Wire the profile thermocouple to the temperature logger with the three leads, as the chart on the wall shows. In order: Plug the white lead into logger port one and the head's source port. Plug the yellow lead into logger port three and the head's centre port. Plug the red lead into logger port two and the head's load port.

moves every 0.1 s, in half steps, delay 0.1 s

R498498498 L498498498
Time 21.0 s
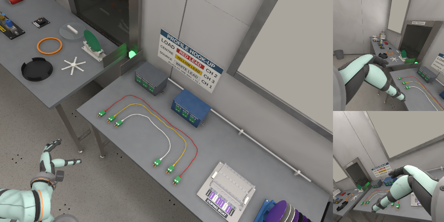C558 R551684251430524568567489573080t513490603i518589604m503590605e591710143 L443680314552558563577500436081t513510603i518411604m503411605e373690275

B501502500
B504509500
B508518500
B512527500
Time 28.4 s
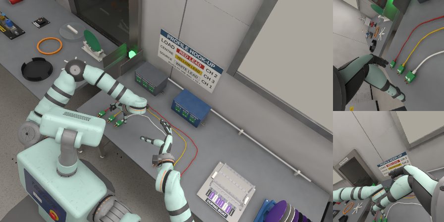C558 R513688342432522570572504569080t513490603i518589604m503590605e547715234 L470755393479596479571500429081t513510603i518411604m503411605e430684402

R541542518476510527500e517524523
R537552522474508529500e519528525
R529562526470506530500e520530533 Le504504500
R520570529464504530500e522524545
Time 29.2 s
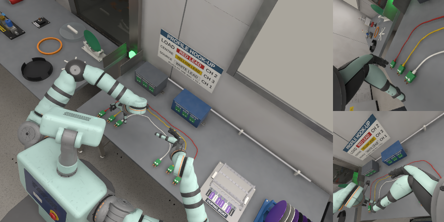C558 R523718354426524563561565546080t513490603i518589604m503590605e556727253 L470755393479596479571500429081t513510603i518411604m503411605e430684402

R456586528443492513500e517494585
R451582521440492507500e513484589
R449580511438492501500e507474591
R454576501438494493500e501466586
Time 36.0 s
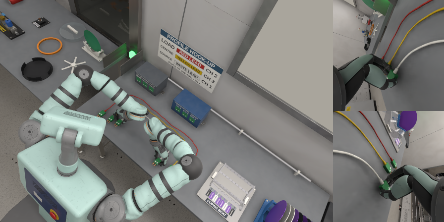C558 R524769342480596479571500430020t513523604i517556605m503556605e545694309 L470769394479596479571500430020t513477604i518444605m503444605e433694405

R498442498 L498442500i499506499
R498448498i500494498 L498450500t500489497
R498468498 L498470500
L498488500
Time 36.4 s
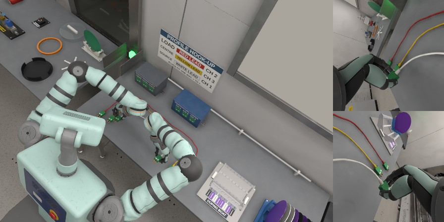C558 R524759342480596479571500430020t513522604i517556605m503555605e543687306 L470759394480596479572500430020t513477604i517444605m503445605e431687403

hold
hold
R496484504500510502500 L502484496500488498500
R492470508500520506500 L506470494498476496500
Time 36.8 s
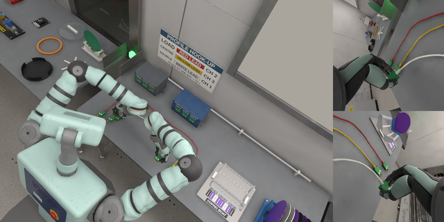C558 R524758342478595480569500428020t513522604i517556605m503555605e543687306 L471758394481596478574500433020t513477604i517444605m503445605e430687403

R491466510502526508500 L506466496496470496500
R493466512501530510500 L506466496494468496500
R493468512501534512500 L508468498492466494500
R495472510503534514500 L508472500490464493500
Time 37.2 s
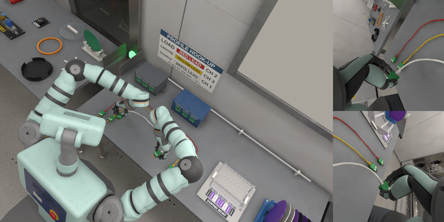C558 R522751345467593487551506414020t513522604i517556605m503555605e543687304 L473751393491595471588494453020t513477604i517444605m503445605e428686404

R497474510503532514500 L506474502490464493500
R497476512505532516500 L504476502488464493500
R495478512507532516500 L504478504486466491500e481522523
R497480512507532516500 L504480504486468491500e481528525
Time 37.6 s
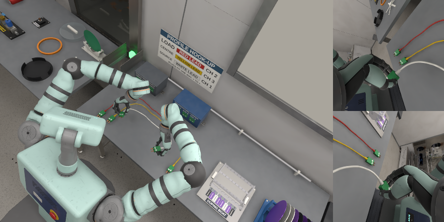C558 R521746348454589500527514405020t513522604i517556605m503555605e546689300 L475746394505592462597486479020t513477604i517444605m503445605e424688408

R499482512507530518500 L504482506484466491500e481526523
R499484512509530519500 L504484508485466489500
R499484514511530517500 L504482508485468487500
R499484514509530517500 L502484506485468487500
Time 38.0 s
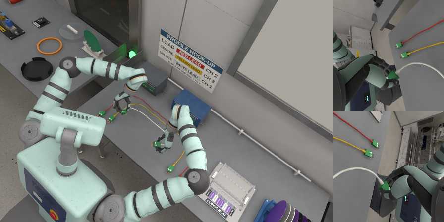C558 R521743352445581518501523403020t513522604i517556605m503555605e550694295 L477742395523586455597477507020t513477604i517444605m503445605e417694413

R499484514511530517500 L504486508487468489500
R499488514511530517500 L504488508487468487500t499489497
R501488514511532517500 L504488508485468487500
R501488516513532515500 L503488510485468487500i500506498
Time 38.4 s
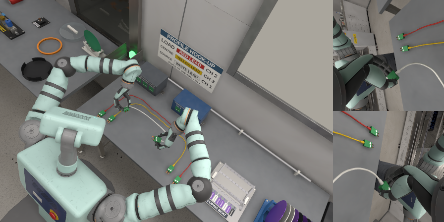C558 R522740356442572538475529408020t513522604i517556605m503555605e553698289 L479740397543578454590471533020t512477604i517444605m503445605e410699418

R499490518511530513500t499511497 L505490512487466485500
R499490518511530513500 L505490510489466487500
R501492520511532513500 L503492512489468487500i500505499
R503494520511532513500 L505492512489466487500
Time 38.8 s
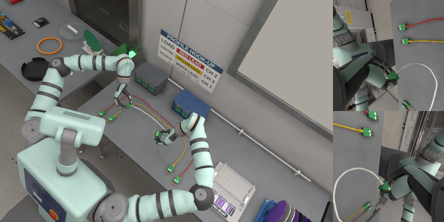C558 R522738362447562557451533419020t512522604i517555605m503555605e555702284 L481738401561569461575467557020t512478604i517444605m503445605e402705421

R503494520509532511500i500495499 L507494512489466489500
R503494522507532510500t501511497 L507494514491466489500
R505496524507532510500t501512497i500494499 L507496516491466489500
R503498524506532508500t501511497m501495498 L507496516490464491500
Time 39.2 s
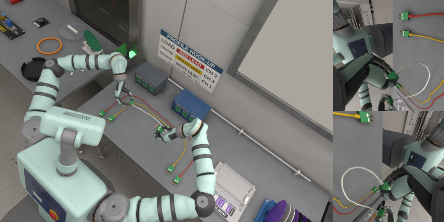C558 R524737368458554573430532436020t512522604i518556605m503555605e556704279 L484737405575561474554467577020t512477604i517444605m503445605e394709422

R503500524504532508500 L507498516490464495500
R505500526501532510500t500513496i500493498m501494498 L509500519490464495500
R506502528499532510500t500512497i500494498m500495498 L511502519490464497500
R506502528498534508500t500511497i500495498 L509502519490464499500
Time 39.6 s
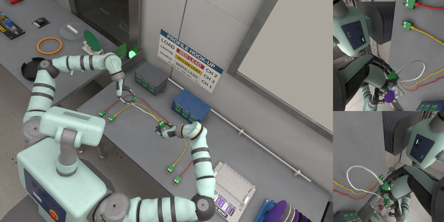C558 R526738374474551582415527456020t512522604i518555605m504555605e557706278 L487737409581557492529472592020t512477604i517444605m503445605e388712422

R504504528496534508500t501512497i499494498m500494498 L509504521490464501500
R504504528495532510500t501514496i499493498 L511506521490466503500e496498500
R506506528493530510500t501515496i499491498m500493498 L513506519490466505500e500498500
R509508527491530510500 L513506521490464507500t501489497e502500500
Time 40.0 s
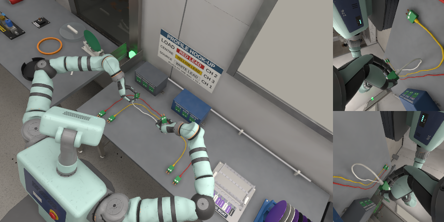C558 R528740381491554584404519477020t512523604i517555605m504555605e557707279 L490739415580560509504481598020t512477604i517444605m503445605e386712422

R509508527489532509500 L511506521487466509500
R507508526487530509500t501511497i500495498m500495498 L511508519487466509500
R507510526487530509500t501512497i500494498 L511510519487466511500
R509512527487530509500t500510497i500495498 L511510519487468511500
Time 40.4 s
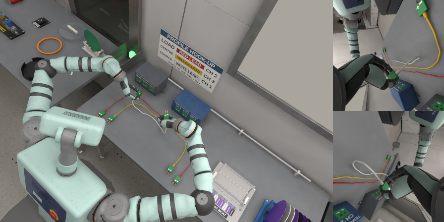C558 R531743388506561579401510499020t513522604i517556605m503555605e556705283 L492742420570568523479490597020t513477604i517444605m503445605e387711422

R509512525485528509500t500511497 L511512517485468513500
R509512523483528509500i500495499 L513512517485468513500
R507512522483530509500 L513512517485468515500
R507512522483528509500e488482537 L511514517485470515500
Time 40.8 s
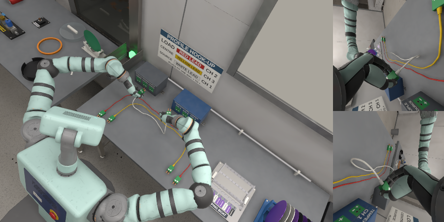C558 R533747393517571568402504520020t513522604i517556605m503555605e555703289 L495746425556578530456497590020t513477604i517444605m503445605e390709422

R507512520481526511500t500512497i500494499e486480537 L511514515485472515500
R507512518481528511500t500511497i500495499 L509514515485470517500
R507514518479526511500 L511512513483472519500
R507514516479524511500 L511514515483474519500
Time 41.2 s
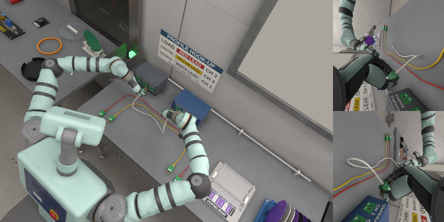C558 R535751398522582552408500539020t513522604i517556605m503555605e552698296 L497750429538588529438501578020t513477604i517444605m503445605e396707422

R507514516477524511500 L511516515481474519500
R507514516477522513500 L511516513479476519500
R507516518477518513500 L509516515481480519500
R509520517479516513500i500494498 L509518515481482517500
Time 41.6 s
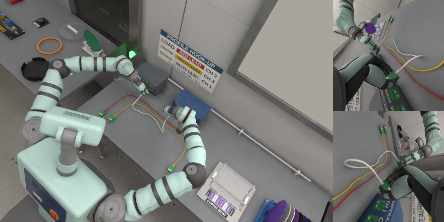C558 R537756401521592533416500554020t513522604i517556605m503555605e548698305 L499755432519596520425501566020t513477604i517444605m503445605e404708421

R509522515483512509500 L511522515485486513500i500506498
R509524515490508505500 L511524513491492510500t501487496i500507498m501506498
R509524513496506504500i500495499 L509524511496496506500t501489497i500506498
R507522510 L507522510i500505499
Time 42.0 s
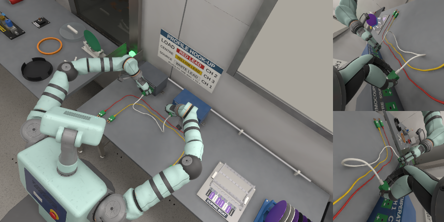C558 R540762405517596523420500560020t513522604i517555605m503555605e546702312 L502761436510599513420500560020t513477604i517444605m504445605e412711420

R504512504500500500500
L498500500
R498496498500500498500
hold
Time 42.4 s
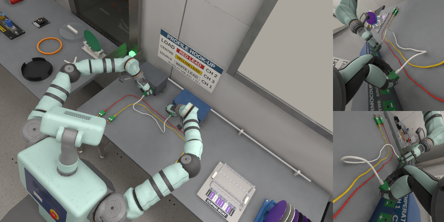C558 R540764406517596523420500560020t513522604i517556605m503555605e546703313 L502763436510599513420500560020t513478604i518444605m504445605e413712420

R498496498
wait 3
R498496496 L500496496
L500496494
R500496496
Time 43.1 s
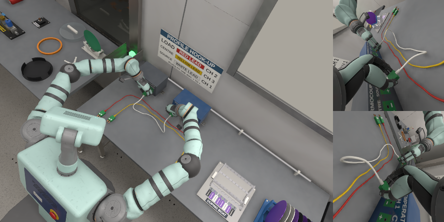C558 R540764406518596523420501560020t513522604i517556605m503555605e546703313 L502763436510599513420500560020t513478604i518444605m504445605e413712420

hold
R498496498
hold
R500496500502502498500 L500498502496502502500
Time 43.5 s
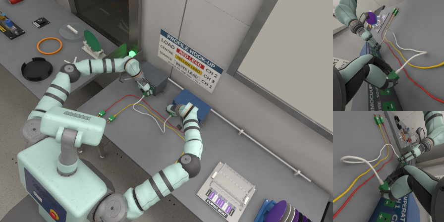C558 R541763406518596523420501560020t513522604i517556605m503555605e546703313 L502763436510599513420500560020t513478604i518444605m504445605e413712420

R504498502506502496500 L503498510490506507500
R508498504508502494500 L507498514487508509500
R510498505508502494500 L509498513492508508500t500488497i500507498
R510498507506500496500 L508498508496506504500t501486496
